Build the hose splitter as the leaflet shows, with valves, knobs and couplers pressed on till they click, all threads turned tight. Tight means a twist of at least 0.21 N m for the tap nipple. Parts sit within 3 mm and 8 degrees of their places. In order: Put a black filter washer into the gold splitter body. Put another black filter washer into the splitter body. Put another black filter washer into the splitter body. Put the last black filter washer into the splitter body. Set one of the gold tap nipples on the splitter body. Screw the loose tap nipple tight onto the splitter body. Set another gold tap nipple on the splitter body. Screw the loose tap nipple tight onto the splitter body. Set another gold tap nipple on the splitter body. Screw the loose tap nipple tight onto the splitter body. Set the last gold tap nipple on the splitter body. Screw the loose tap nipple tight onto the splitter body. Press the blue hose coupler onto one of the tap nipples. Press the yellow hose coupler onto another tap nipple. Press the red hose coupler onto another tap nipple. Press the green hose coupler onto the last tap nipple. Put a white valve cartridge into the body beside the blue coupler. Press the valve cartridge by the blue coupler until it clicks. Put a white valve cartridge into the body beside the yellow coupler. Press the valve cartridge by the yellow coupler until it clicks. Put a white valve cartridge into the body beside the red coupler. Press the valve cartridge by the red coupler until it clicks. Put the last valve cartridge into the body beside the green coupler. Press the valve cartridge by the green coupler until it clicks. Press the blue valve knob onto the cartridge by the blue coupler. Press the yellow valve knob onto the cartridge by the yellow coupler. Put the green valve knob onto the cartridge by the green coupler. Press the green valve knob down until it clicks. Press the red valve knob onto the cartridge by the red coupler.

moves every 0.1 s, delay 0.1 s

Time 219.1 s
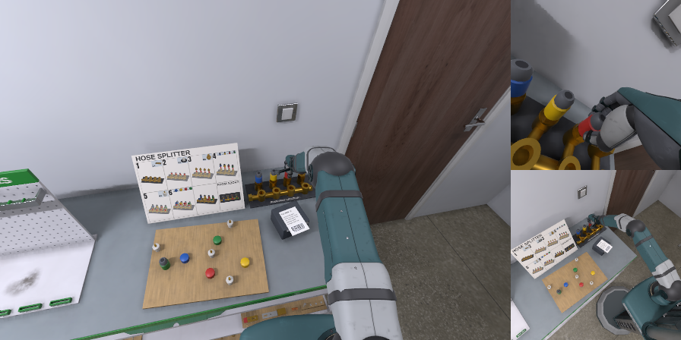C547 R540711445500599511500489599021t515530624i524566625m508565625e544604345

R500506499
R500500499
R500496499
R500496499
R500496499
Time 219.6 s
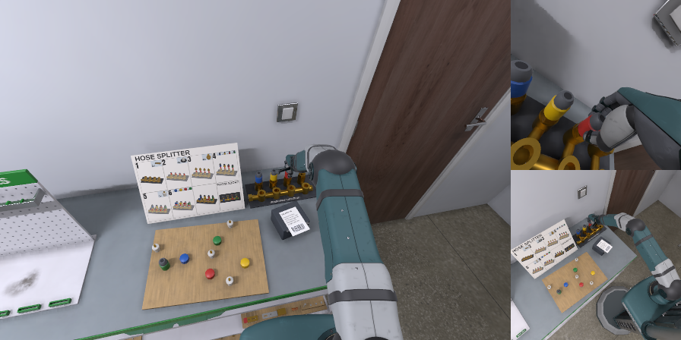C547 R540711443500600509500491600021t515530624i525567625m508565625e544602343

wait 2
R500499499t502521493i498490497m499489496
R500501499t500501500i500499500m500499500
Rt500498500i500502500m500502500
Rt500496500i500504500m500504500
Rt500491500i500507500m500507500
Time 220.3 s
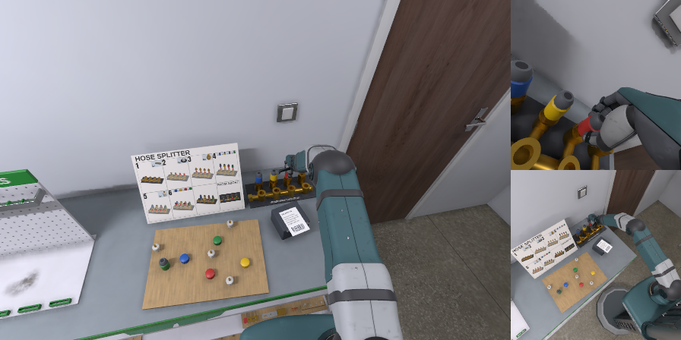C547 R540711443500600509500491600025t515528624i525569625m508567626e544603344

Ri499508500m499506499
Rt500495500i499503500
Rt500499500i499498500m499500500
hold
hold
